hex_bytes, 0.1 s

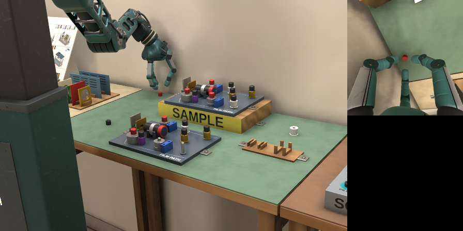R -77 431 1509, 4 100 4, -100 4 -4, 34, tips 0 -26 152, 22 13 152, -22 13 152. Base. Camera 480, -2 35 94, 100 6 0

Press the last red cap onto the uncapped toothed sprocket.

7F580182A800800800C40800800800800800800800800800800800800
